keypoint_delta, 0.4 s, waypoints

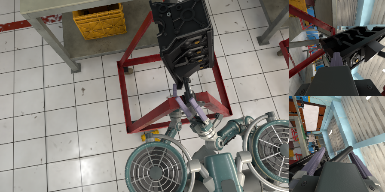R 106 818 229, -54 -54 65, 45 -83 -32, 80. L 100 1174 413, -2 -46 89, -1 -89 -46, 0. Camera 1690, -6 96 29, 100 6 0

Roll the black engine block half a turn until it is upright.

R486509500485526489435519463 L524492504531505501533505500
